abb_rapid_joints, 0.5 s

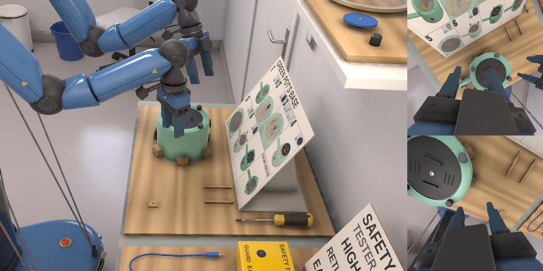R joints -24 27 86 0 -111 -20, 546 -10 165, 2 1 -100, 69 -73 0, 50. L joints -2 23 105 10 -109 -23, 598 159 245, 31 -18 -94, -50 -87 0, 59. Torso joints 826. Base. Camera 710 -992 870, -6 81 -59, 99 13 7
T_ROB_R: MoveAbsJ [-23.7,26.6,85.6,0.3,-110.8,-19.6], vmax, fine, tool0;
T_ROB_R: g_MoveTo 49.9;
T_ROB_L: MoveAbsJ [-2.2,22.9,104.6,9.9,-108.7,-22.8], vmax, fine, tool0;
T_ROB_L: g_MoveTo 59.5;
Set_torso [826.1];
Set_base [0.0,0.0,0.0];

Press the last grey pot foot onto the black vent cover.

T_ROB_R: MoveAbsJ [-17.6,16.7,104.3,0.3,-109.4,-19.5], vmax, fine, tool0;
T_ROB_R: g_MoveTo 62.9;
T_ROB_L: MoveAbsJ [-2.0,22.9,104.4,10.1,-108.6,-22.9], vmax, fine, tool0;
Set_base [-0.1,0.0,0.0];
